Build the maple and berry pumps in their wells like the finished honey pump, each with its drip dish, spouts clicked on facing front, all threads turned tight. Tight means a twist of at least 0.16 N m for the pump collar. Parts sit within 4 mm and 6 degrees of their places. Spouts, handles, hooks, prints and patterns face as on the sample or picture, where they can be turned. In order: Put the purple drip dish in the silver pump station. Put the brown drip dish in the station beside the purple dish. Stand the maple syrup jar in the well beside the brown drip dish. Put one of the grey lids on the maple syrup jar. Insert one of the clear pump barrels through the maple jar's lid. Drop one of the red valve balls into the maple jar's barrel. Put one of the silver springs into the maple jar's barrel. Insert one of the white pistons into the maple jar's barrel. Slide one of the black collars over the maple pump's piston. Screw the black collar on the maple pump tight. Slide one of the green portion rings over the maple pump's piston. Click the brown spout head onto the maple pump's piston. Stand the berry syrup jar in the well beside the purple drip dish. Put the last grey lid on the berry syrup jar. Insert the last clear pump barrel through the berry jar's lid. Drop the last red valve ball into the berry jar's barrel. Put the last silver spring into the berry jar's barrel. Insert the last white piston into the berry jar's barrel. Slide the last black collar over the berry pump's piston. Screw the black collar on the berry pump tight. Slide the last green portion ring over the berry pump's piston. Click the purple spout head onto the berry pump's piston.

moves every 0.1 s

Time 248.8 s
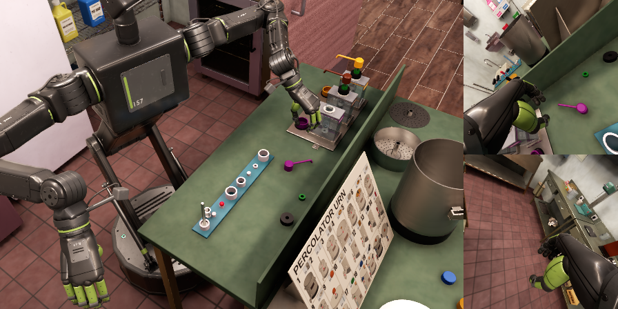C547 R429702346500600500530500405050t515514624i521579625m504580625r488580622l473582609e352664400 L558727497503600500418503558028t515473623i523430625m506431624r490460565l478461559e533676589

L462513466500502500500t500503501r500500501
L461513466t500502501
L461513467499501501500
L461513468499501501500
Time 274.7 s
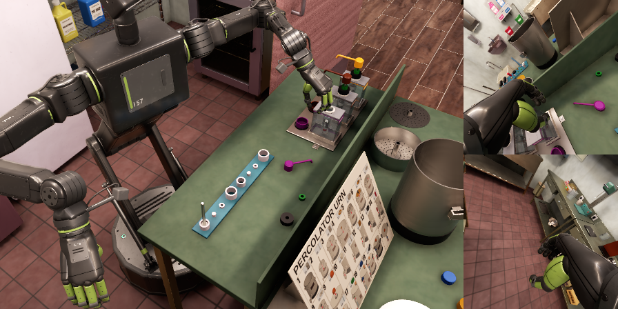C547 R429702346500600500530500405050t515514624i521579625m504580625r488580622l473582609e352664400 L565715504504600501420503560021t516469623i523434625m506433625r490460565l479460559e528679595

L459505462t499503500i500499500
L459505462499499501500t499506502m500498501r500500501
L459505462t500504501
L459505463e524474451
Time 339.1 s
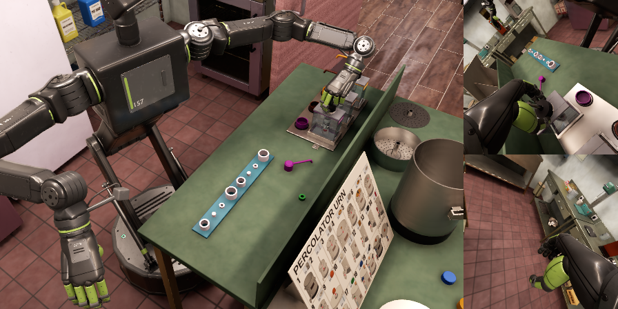C547 R429702346500600500530500405050t515514624i521579625m504580625r488580622l473582609e352664400 L585729524499600497574502567033t515477624i524430625m506430625r490458556l478458551e543681573

Lt500502500i500498500m500498500
L499499501501499499500t500503500i500496500m500496500
L499499501501492500500t500505500i500494500m500493500r500501502l500501502
L499499501500483500500m500495500r500501504
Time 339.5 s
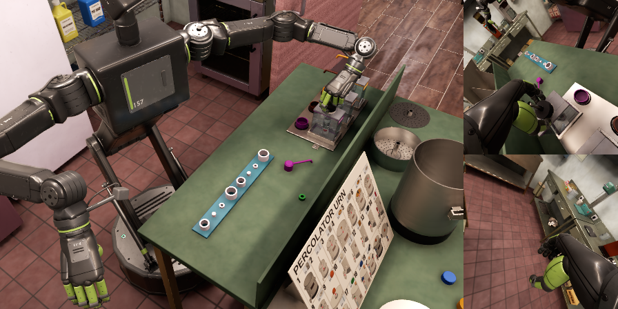C547 R429702346500600500530500405050t515514624i521579625m504580625r488580622l473582609e352665400 L585729523499600498577502564041t515482624i525426625m506426625r490458556l478459551e543680573

L499499501500471500500t500503500i499497500m500498500l500502505
L499498501500459500500t499500500r500501506l500501503
L499498501500452499500t500499500
L499498501500449499500r500501505l501500502
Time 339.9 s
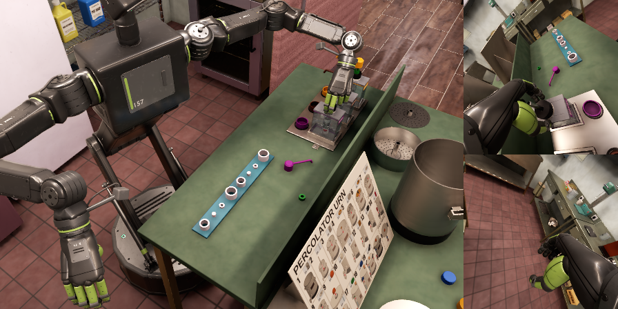C547 R429702346500600500530500405050t515514624i521579625m504580625r488580622l473582609e352665400 L585729524500600499531501595046t515484624i524423625m506423625r490460563l478460556e535675587

L499498500499450500500r500500502
L499499500499454500500r500500502
L499499500500457499500l500500502
L499498500500462499500e487478509
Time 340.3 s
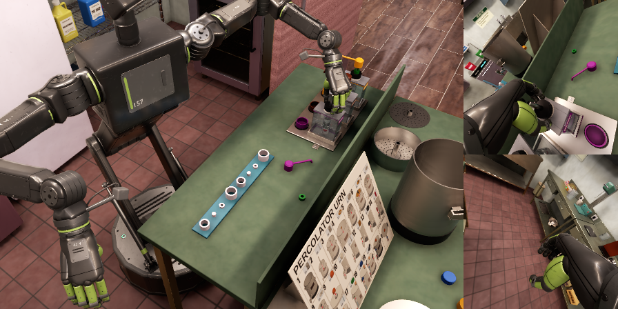C547 R429702346500600500530500405050t515514624i521579625m504580625r488580622l473582609e352665400 L585729524500600500461500592045t515483624i524423625m506423625r490460566l479461558e525666598

L499498500500468500500
L499498500500470500500l501500501
L499499500499469500500
L499499500499468500500
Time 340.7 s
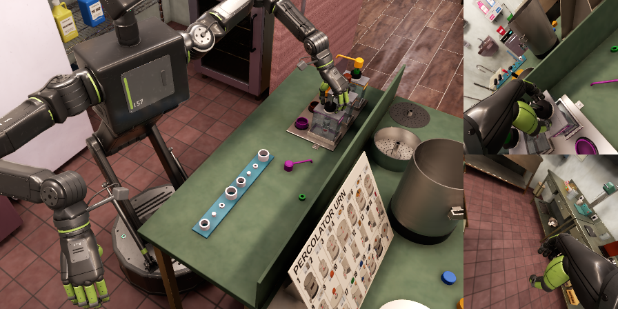C547 R429702346500600500530500405050t515514624i521579625m504580625r488580622l473582609e352665400 L585729524500600500423500564045t515483624i524423625m506423625r490460566l479461559e523659598

L500499500500468500500
L500499500500464500500
L500499500500456499500
L500498500500455499500
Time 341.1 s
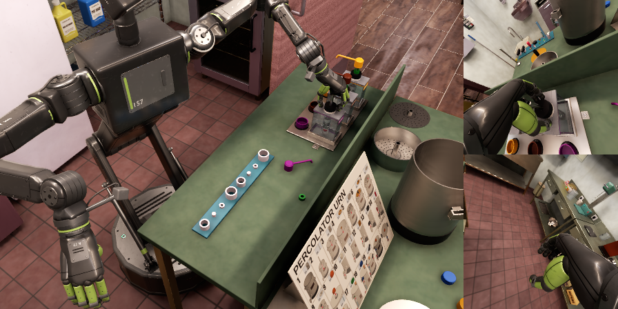C547 R429702346500600500530500405050t515514624i521579625m504580625r488580622l473582609e352665400 L585729524501600500401501514045t515483624i524423625m506423625r490460566l479461559e527664595

L500498500500462499500
L499499501501472500500t500495500i500505500m500504501
L499499501501485501500
L499499501500495500500t500495500i500505500m500504500
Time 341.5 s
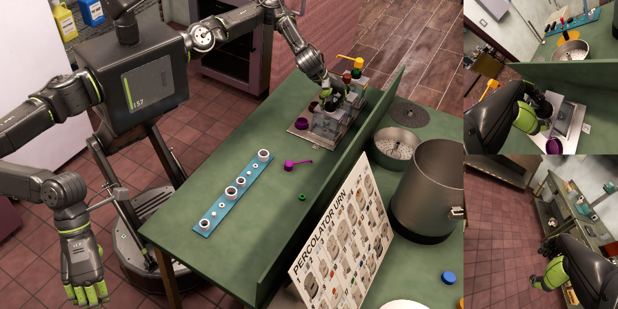C547 R429702346500600500530500405050t515514624i521579625m504580625r488580622l473582609e352665400 L585729524501600501404501473041t515481625i524425626m506425625r490460566l479461559e533672589

L499499501500499500500t500495500i500505500m500506500
Lt500501500i500506500m500503500
Lt500496499i500502499m500502499
Lt501485496i499506498m500506497r500500498l500500499
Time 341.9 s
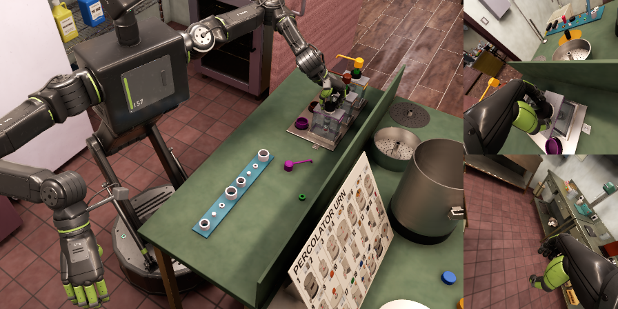C547 R429702346500600500530500405050t515514624i521579625m504580625r488580622l473582609e352665400 L585729524501600501404501471037t515481625i524430626m506429626r490460566l479461559e534672589

Lt502474493i499509497m500510496r500500497l500500497
Lt502472492i498512497m500512496
Li498513497m500513496r500500497
Lr500500497l501499498
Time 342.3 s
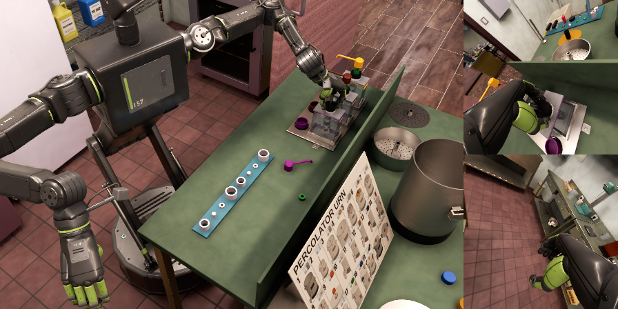C547 R429702346500600500530500405050t515514624i521579625m504580625r488580622l473582609e352665400 L585729524501600501404501471033t515477624i524430625m506429625r490460563l479461556e534672589

L499499500500505500500l501499498
L499500500500515500500r500500497l500499498
L499500501499528500500
L499499501499541500500r500499497l500500498
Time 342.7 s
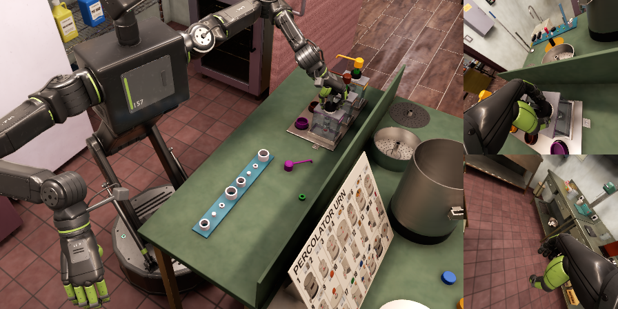C547 R429702346500600500530500405050t515514624i521579625m504580625r488580622l473582609e352665400 L585729524501600500400501501033t515477624i523430625m506429625r490460559l479459554e530667592

L499499501500545500500
L499499501500541500500r500499498l500499498
L499499501499535500500
L500499501499532500500
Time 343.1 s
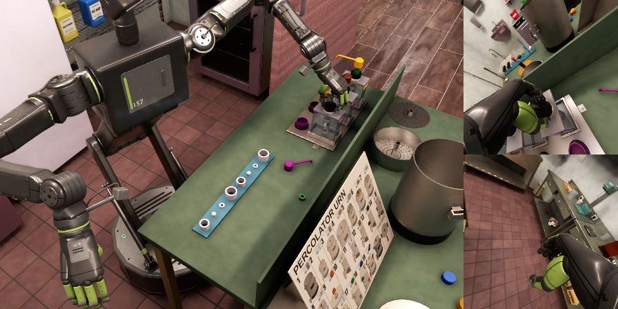C547 R429702346500600500530500405050t515514624i521579625m504580625r488580622l473582609e352665400 L585729524500600500418500557033t515477624i523430625m506429625r490459557l478458552e523658597

L500499500499529500500r500499499l500500499
L500499500499526499500
L500499500500526499500
L500499500500526500500r499499499
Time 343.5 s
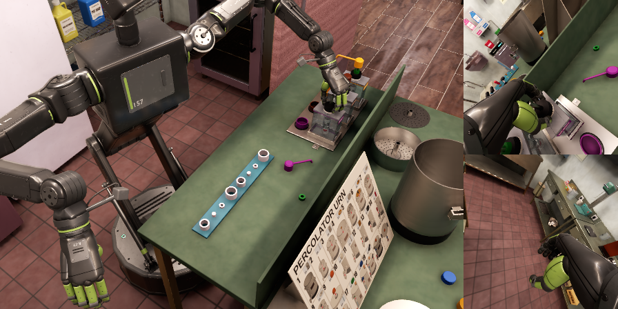C547 R429702346500600500530500405050t515514624i521579625m504580625r488580622l473582609e352665400 L585729524501600500446500584033t519477624i523429625m506430625r490458556l478459551e523659598

L499499500500526500500
L499499499499525500500t496473492i499514496m500511496
L499499499499519500500
L499498500500492500500t493473492r500499500
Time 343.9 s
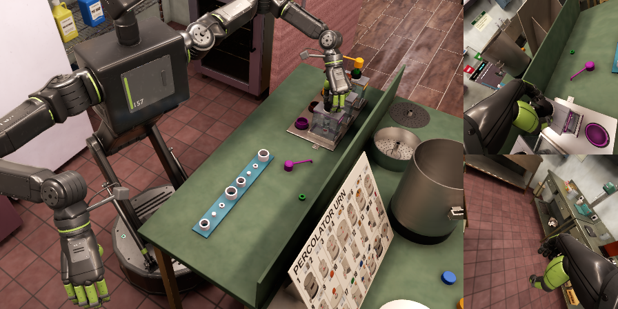C547 R429702346500600500530500405050t515514624i521579625m504580625r488580622l473582609e352665400 L586729524500600499470501595033t521477624i523429625m506431625r489457556l478459551e526665596

hold
Lt493473492
L499499500500501499500
hold
